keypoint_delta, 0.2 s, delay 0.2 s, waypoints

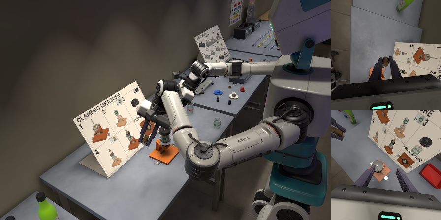R -3 673 1026, -52 85 -4, -8 0 100, 80. L -102 657 828, -37 93 9, -89 -38 27, 24. Base. Camera 871, -2 53 85, 100 3 0

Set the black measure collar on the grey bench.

R479504466504497492489496490 L489503451503499502459484513 B499500500
